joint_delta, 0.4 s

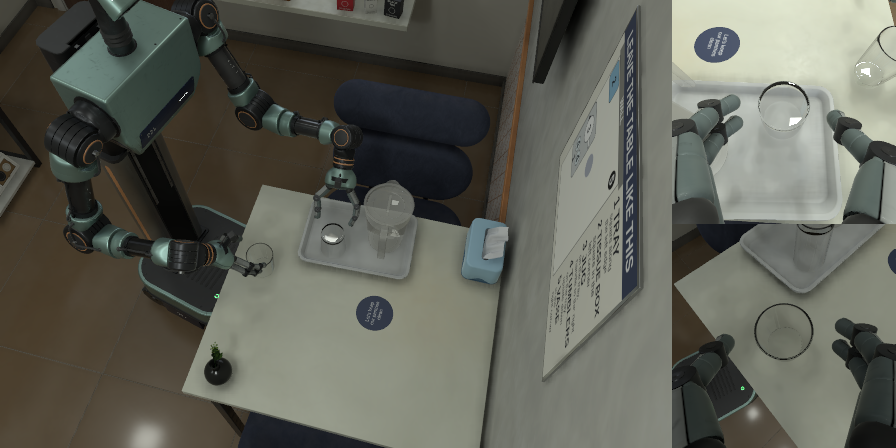R joints -12 16 121 51 -81 37, 416 -141 134, 31 62 -72, 90 -44 1, 99, tips 0 -59 145, 12 57 147, -12 57 147. L joints 22 0 83 42 -90 21, 574 77 135, 18 -67 -72, -96 -27 0, 84, tips 0 52 145, 12 -50 147, -12 -50 147. Torso joints 742. Base. Camera 1014 -689 1580, -25 44 -86, 88 47 -1

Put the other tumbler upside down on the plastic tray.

R500483487488500486501t500500500i500500500m500500500 L500500500500500500501t500500500i500499500m500499500 B500500500
